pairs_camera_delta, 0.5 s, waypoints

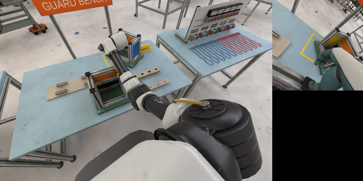R -141 -215 774, 0 58 81, -40 -75 53, 43, tips 15 18 124, 23 76 125, 6 76 126, -10 40 66, -21 39 59. Base. Head -35 55. Camera 767, 0 -58 -82

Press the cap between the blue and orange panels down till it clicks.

position x=-1 y=-5 z=-6 rotation rx=+0.4 ry=+0.0 rz=-0.2 grip=+1 thumb thumb_x=+0 thumb_y=+0 thumb_z=+1 index index_x=+0 index_y=+0 index_z=+0 middle middle_x=+0 middle_y=+0 middle_z=+0 ring ring_x=+0 ring_y=+0 ring_z=+0 little little_x=-1 little_y=+0 little_z=+0 | base forward=+0 left=+0 turn_left=+0.0 | head pan=+0.1 tilt=+0.0
